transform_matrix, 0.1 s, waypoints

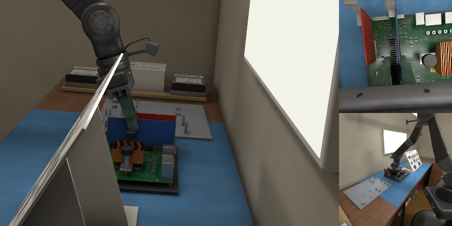R 490 -331 835, 29 -20 -94, -56 -83 0, 16. Base. Camera -111 -1315 1171, 56 79 -26, 83 -56 7
matrix: 0.774 -0.564 0.287 0.490 -0.528 -0.826 -0.199 -0.331 0.349 0.003 -0.937 0.835; gripper: 0.016
base: 0.000 0.000 0.000

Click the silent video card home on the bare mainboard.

matrix: 0.776 -0.565 0.281 0.491 -0.529 -0.825 -0.197 -0.330 0.344 0.004 -0.939 0.825; gripper: 0.000
base: 0.000 0.000 -0.001
